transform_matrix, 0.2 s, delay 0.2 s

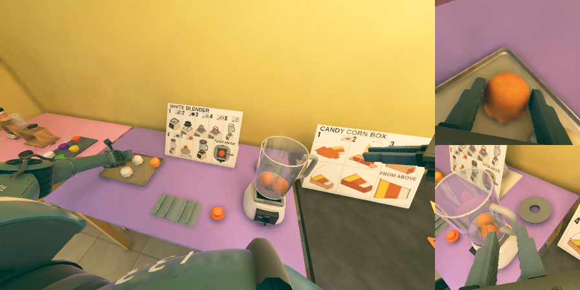R 436 -261 378, 53 61 -59, 76 -65 1, 21. L 538 676 32, 57 51 -64, 65 -76 -1, 50. Base. Head 15 40. Camera 111 22 607, 74 20 -64, 26 -97 0
right matrix: 0.381 0.759 0.527 0.436 0.452 -0.651 0.610 -0.261 0.807 0.006 -0.591 0.378; gripper: 0.021
left matrix: 0.493 0.655 0.573 0.538 0.414 -0.756 0.508 0.676 0.766 -0.013 -0.643 0.032; gripper: 0.050
base: 0.000 0.000 0.000
head: 0.262 0.698

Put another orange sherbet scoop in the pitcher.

left matrix: 0.494 0.654 0.573 0.538 0.413 -0.757 0.507 0.676 0.765 -0.014 -0.643 0.034; gripper: 0.047
